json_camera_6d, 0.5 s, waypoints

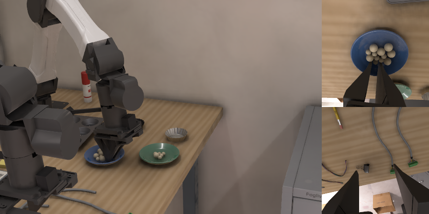R -242 193 908, 9 90 42, 41 -42 81, 75. L -125 119 1308, 16 92 35, 54 -38 75, 15. Camera 667, -4 -91 -42
{"right": {"position": [-0.242, 0.193, 0.908], "rotation": [-0.908, -0.094, 0.408, 0.408, -0.416, 0.813], "gripper": 0.075}, "left": {"position": [-0.125, 0.119, 1.308], "rotation": [-0.824, -0.066, 0.563, 0.543, -0.376, 0.751], "gripper": 0.015}}

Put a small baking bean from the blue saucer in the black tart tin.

{"right": {"position": [-0.242, 0.193, 0.908], "rotation": [-0.908, -0.094, 0.407, 0.408, -0.416, 0.813], "gripper": 0.075}, "left": {"position": [-0.125, 0.119, 1.308], "rotation": [-0.824, -0.066, 0.563, 0.543, -0.376, 0.751], "gripper": 0.006}}
